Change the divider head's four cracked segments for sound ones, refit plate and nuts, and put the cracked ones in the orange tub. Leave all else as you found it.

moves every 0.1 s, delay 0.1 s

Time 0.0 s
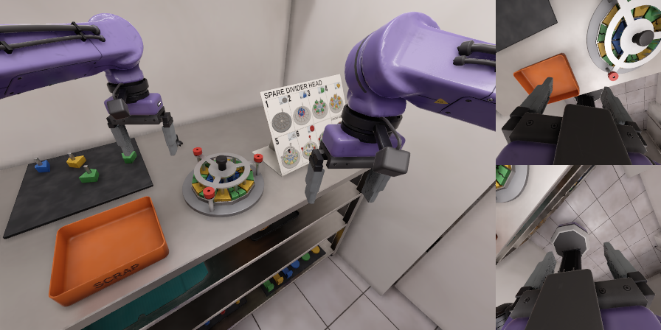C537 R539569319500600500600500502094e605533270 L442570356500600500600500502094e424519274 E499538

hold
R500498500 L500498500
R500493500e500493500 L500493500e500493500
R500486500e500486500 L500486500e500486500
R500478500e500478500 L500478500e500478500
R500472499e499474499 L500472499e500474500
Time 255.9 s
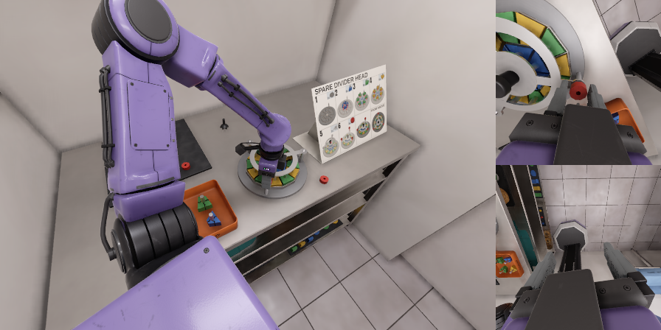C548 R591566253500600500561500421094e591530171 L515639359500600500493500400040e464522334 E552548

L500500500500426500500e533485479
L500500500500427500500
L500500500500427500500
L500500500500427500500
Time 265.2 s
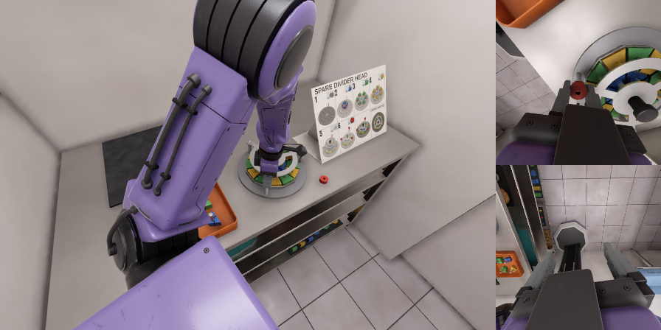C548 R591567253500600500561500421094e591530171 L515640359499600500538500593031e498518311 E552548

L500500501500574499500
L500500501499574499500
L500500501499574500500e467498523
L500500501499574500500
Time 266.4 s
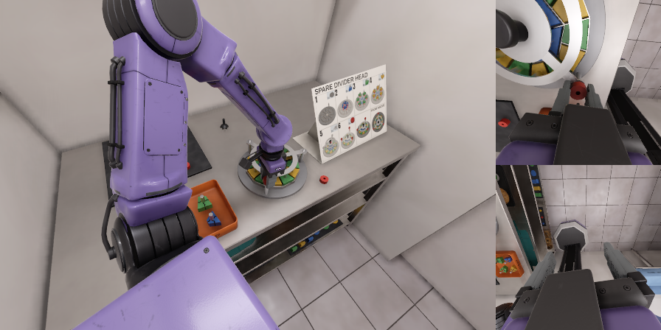C548 R591566253500600500561500421094e591530171 L515639359500600500517500401031e466521333 E552548

L500500500500574500500
L500500500500573500500
L500500500499573500500e465529522
L500500500499574500500
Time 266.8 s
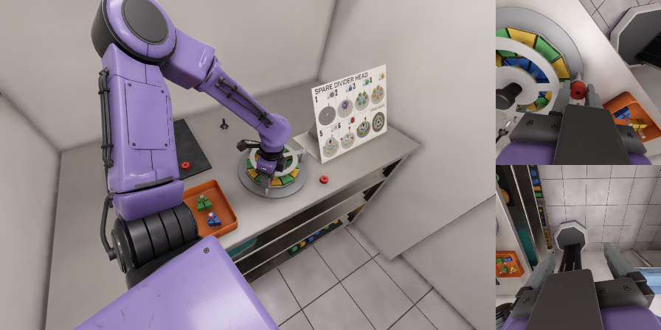C548 R591566253500600500561500421094e591530171 L515639359500600501437500423031e455529340 E552548

L500500500499570500500
L500500500499550500500
hold
L500500500500509500500
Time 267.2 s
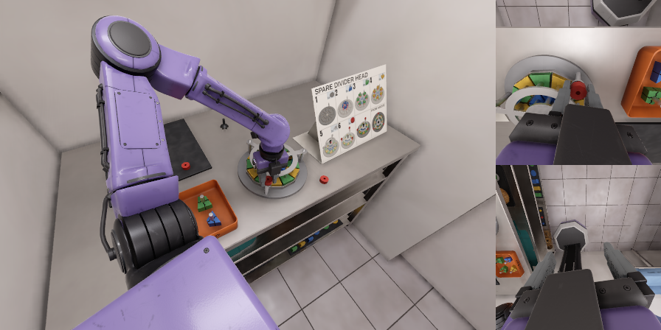C548 R591566253500600500561500421094e591530171 L515640359500600500403500476031e448536345 E552548

hold
hold
hold
L500500500500500500510
L500500500500500500508
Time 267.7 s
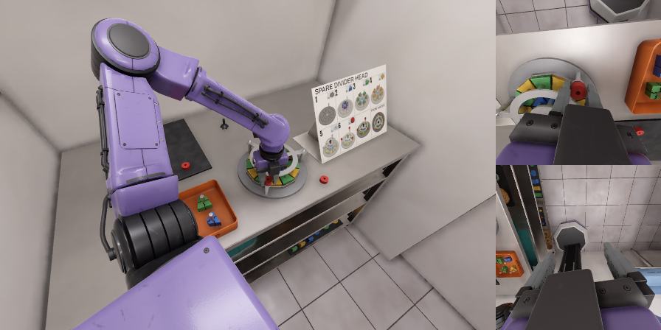C548 R591566253500600500561500421094e591530171 L515640359500600500402500478031e448537345 E552548

hold
hold
L500500500500487500500e502497499
L500500500500464500500
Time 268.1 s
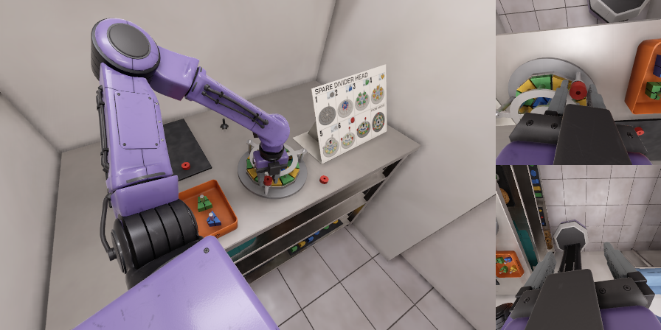C548 R591566253500600500561500421094e591530171 L515640359500600500403500478039e448536345 E552548

L500500500500442500500
L500500500500431500500e527472483
L500499500500427500500
L500499500500426500500
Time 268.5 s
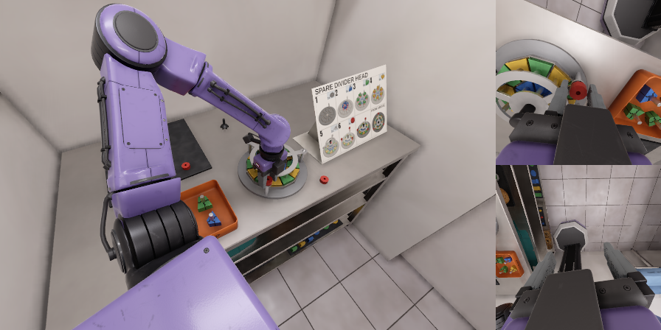C548 R591566253500600500561500421094e591530171 L515640359500600500434500424039e456528340 E552548

L500500500500426500500
L500500500500426500500e533480479
L500500500500426500500
L500499500500426500500
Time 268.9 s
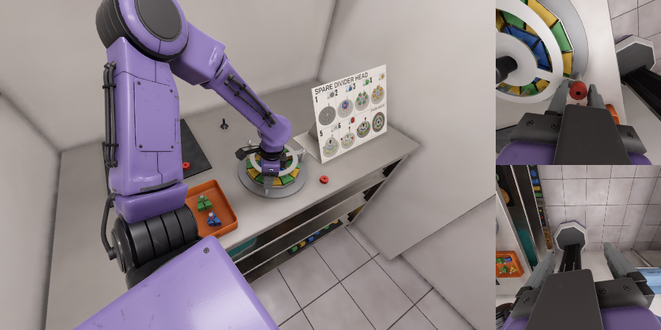C548 R591566253500600500561500421094e591530171 L515640359500600500515500401039e468521332 E552548

L500499500500427500500
L500500500500427500500
L500500500500427500500
L500500501500426500500
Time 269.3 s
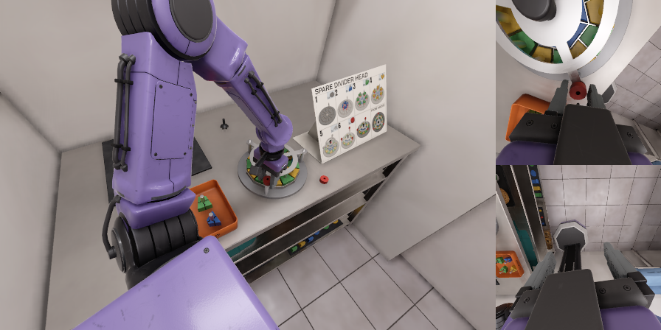C548 R591566253500600500561500421094e591530171 L515640359499600500585500447039e479517325 E552548

L500500501500427500500e527497481
L500500500500427500500
L500500500500427500500
L500499500500426500500
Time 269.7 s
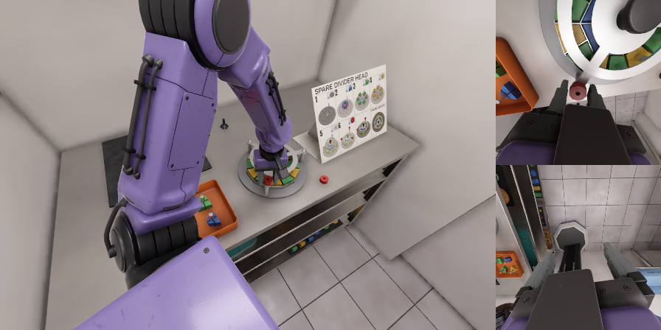C548 R591566253500600500561500421094e591530171 L515640359500600500596501530039e489516318 E552548

L500500500500426500500
L500500500501426500500
L500500500501427500500
L500500500500427500500
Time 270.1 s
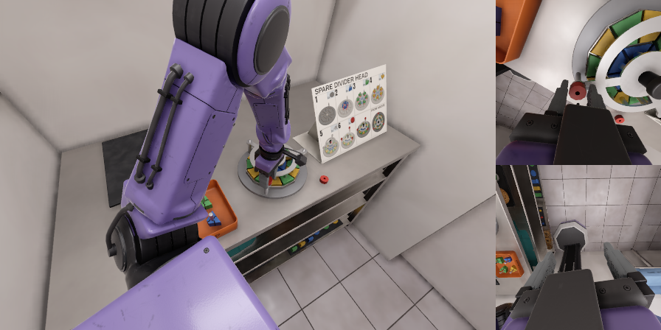C548 R591566253500600500561500421094e591530171 L515640359500600500539500592039e499518311 E552548

L500499500500427500500
L500500500500426500500
L500500500500439500500
L500500500500462500500
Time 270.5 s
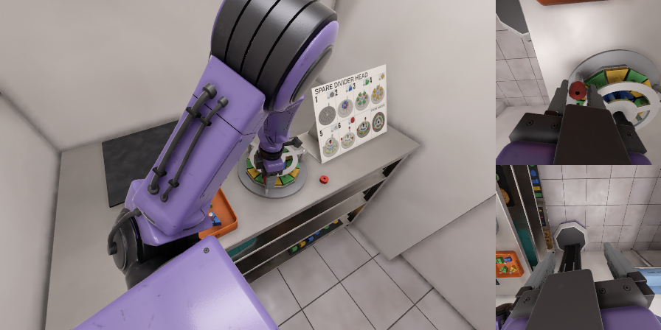C548 R591566253500600500561500421094e591530171 L515639359500600500456500590039e507521305 E552548

L500500500500484500461
hold
hold
hold
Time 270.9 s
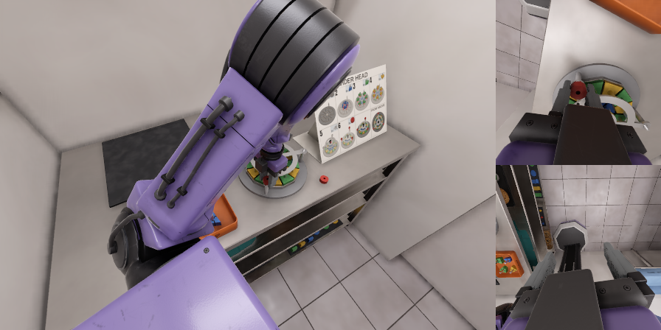C548 R591566253500600500561500421094e591530171 L515639359500600500437500578031e508522304 E552548

L499500500500514500500
L499500500500537500500
L499500500500559500500
L499500500500571500500
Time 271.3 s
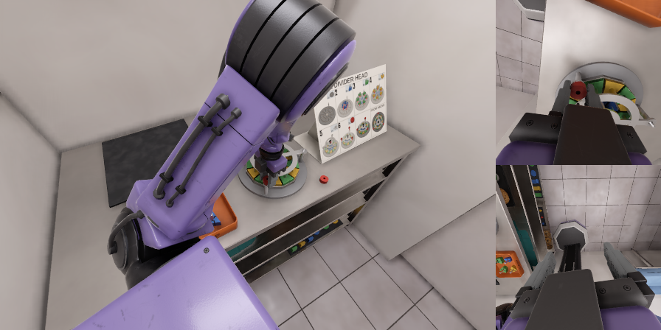C548 R591566253500600500561500421094e591530171 L515639359500600500457500590031e505520306 E552548

L499500501500575500500
L499500501500576499500
L499500501500577499500e469492523
L499500501500577499500
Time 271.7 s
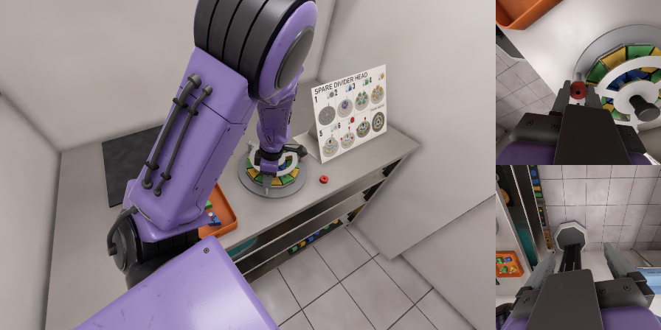C548 R591566253500600500561500421094e591530171 L515639359499600500541500591031e496517313 E552548

L499500501500577499500
L499500501500576500500
L499500501500576500500
L499500501500576500500e466502524
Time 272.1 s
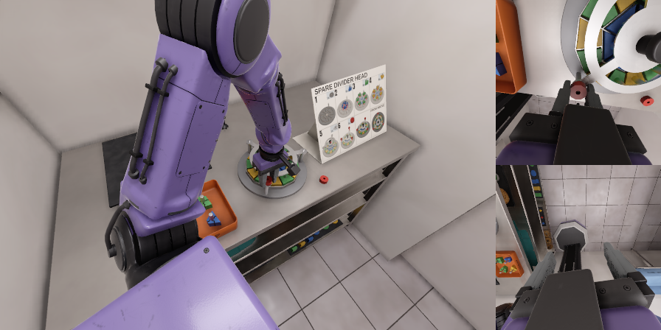C548 R591566253500600500561500421094e591530171 L515640359500600500593500536031e489516318 E552548

L500500501499576500500
L500500501499576500500
L500500501499576500500
L500500501500576500500
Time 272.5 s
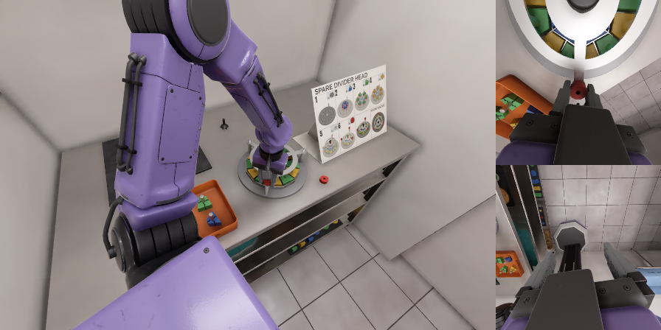C548 R591566253500600500561500421094e591530171 L515640359500600500581500441031e476518327 E552548

L500501501500577500500
L500501501500577500500e461518525
L500501501500576500500
L500501500499576500500
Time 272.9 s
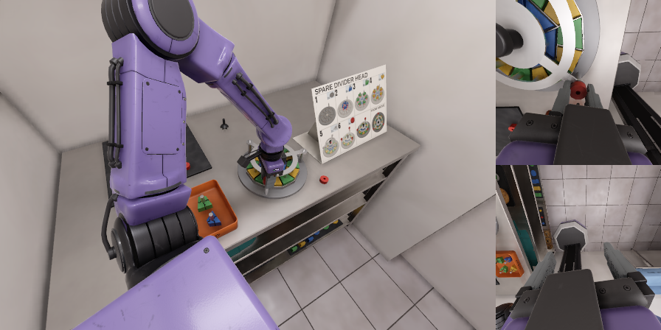C548 R591566253500600500561500421094e591530171 L515640359500600500505500400031e464523335 E552548

L500501500499573500500
L500501500499568500500
L500501500499560500500e472526518
L500501500499551500500
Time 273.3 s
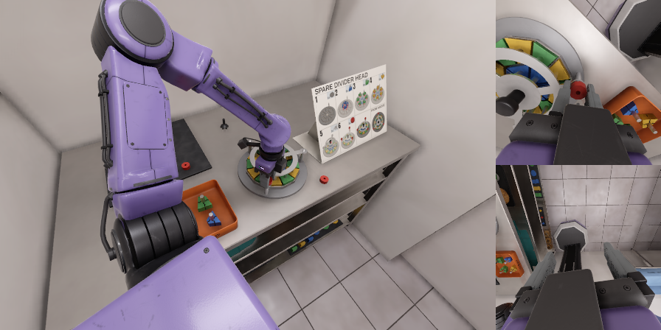C548 R591566253500600500561500421094e591530171 L515640359500600501429500430031e453531342 E552548

L500500500499540500500
L500500500499530500500
L500500500500520500500
L500500500500511500500
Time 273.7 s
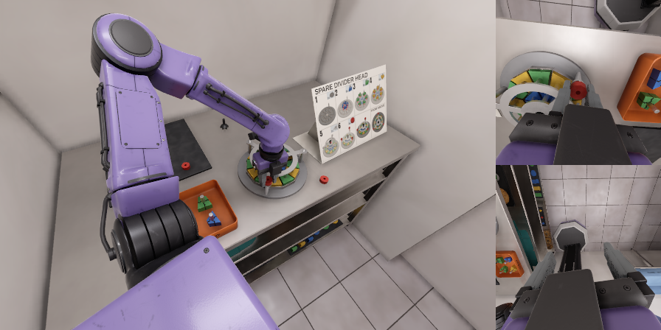C548 R591566253500600500561500421094e591530171 L515640359500600500405500468031e448536345 E552548

hold
hold
L500500500500502500500
hold
hold
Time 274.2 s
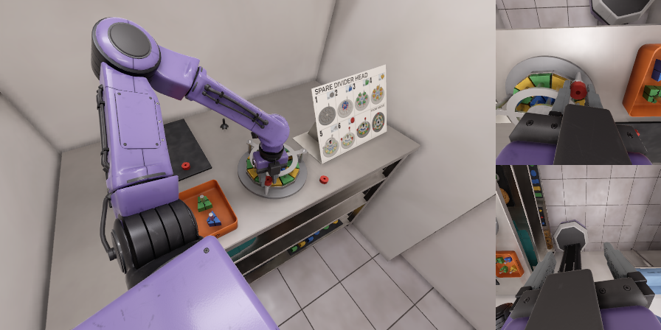C548 R591566253500600500561500421094e591530171 L515640359500600500404500473031e448536345 E552548

L500500500500501500513
hold
hold
hold
hold
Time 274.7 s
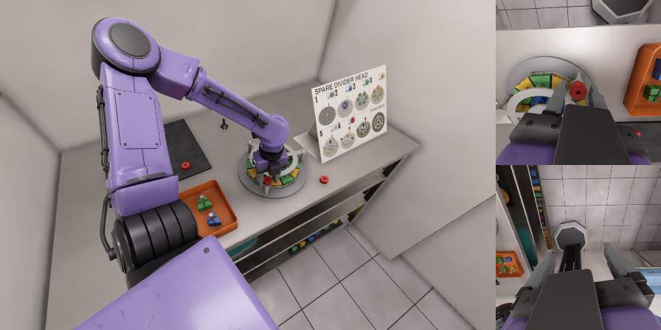C548 R591566253500600500561500421094e591530171 L515640359500600500403500474044e448536345 E552548

hold
L500491499
L502483500500498500500
L512477503500484500500
L524479507500468500500e526483493
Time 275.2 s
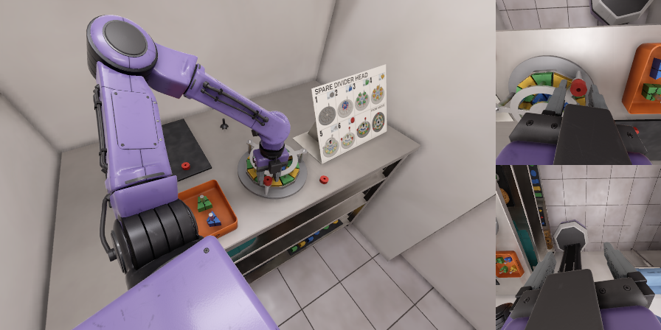C548 R591566253500600500561500421094e592530171 L516636359500600500405500470044e448534343 E552548

L536486510500453500500e544482494
L543494512500446500503
L545499512500442500500
L545502512500442499500
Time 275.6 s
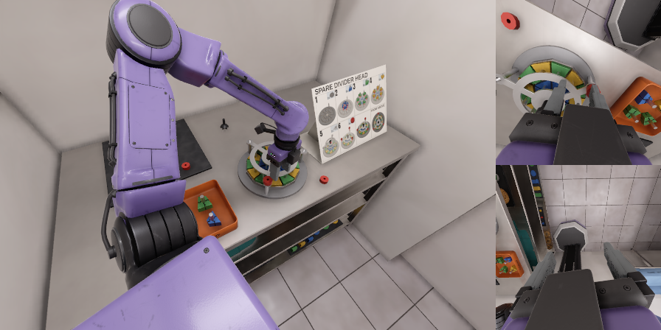C548 R591567253500600500561500421094e591530171 L529632363499600500437500422047e464528340 E552548

L545502512500441499500
L544502512500442499500
L545502512500441499500
L545502513500442499500e550510488
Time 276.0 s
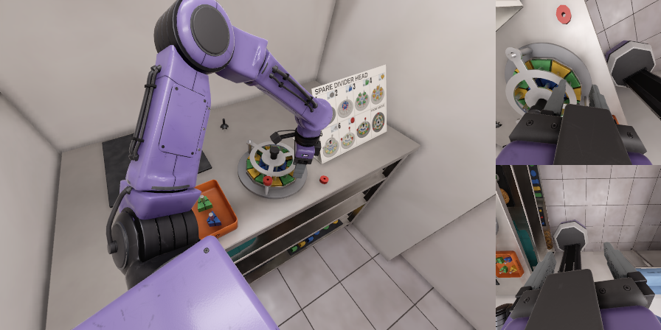C548 R591566253500600500561500421094e591530171 L542633366499600500492500400047e480527337 E552548

L545502513500441500500e548514488
L544503513500442500500
L544506513500442500500
L543512512501443499500
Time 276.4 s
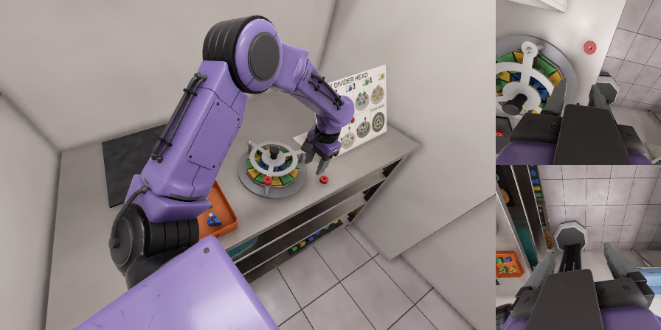C548 R591566253500600500561500421094e591530171 L559634371499600499563500422047e501533332 E552548

L539527511501449499500
L532540509501458499500
L520543506500473500500
L510536504500486499500
